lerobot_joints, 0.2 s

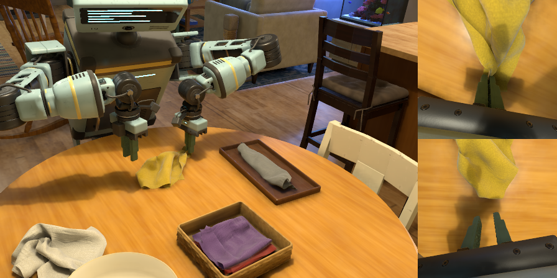R joints 127 34 -83 115 95 -96 -26, 449 -114 106, 1 0 -100, 95 31 1, 24. L joints 142 35 -113 132 93 -71 20, 372 127 28, 0 0 -100, -96 -27 0, 2. Torso joints 293. Base. Camera 1450 -469 717, -75 47 -47, 51 86 5
{"right_j1.pos": 127.3, "right_j2.pos": 33.8, "right_j3.pos": -83.4, "right_j4.pos": 115.4, "right_j5.pos": 95.3, "right_j6.pos": -96.0, "right_j7.pos": -26.1, "right_grip.pos": 22, "left_j1.pos": 142.2, "left_j2.pos": 34.9, "left_j3.pos": -113.2, "left_j4.pos": 132.2, "left_j5.pos": 92.5, "left_j6.pos": -70.7, "left_j7.pos": 19.6, "left_grip.pos": 2, "t1.pos": 292.9, "forward.pos": 0.0, "left.pos": 0.0, "turn_left.pos": 0.0}

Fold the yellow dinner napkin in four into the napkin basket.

{"right_j1.pos": 127.1, "right_j2.pos": 34.4, "right_j3.pos": -83.0, "right_j4.pos": 115.5, "right_j5.pos": 95.4, "right_j6.pos": -95.6, "right_j7.pos": -26.3, "right_grip.pos": 22, "left_j1.pos": 142.6, "left_j2.pos": 34.8, "left_j3.pos": -112.7, "left_j4.pos": 131.9, "left_j5.pos": 93.4, "left_j6.pos": -71.1, "left_j7.pos": 19.0, "left_grip.pos": 3, "t1.pos": 292.9, "forward.pos": 0.0, "left.pos": -0.1, "turn_left.pos": 0.0}
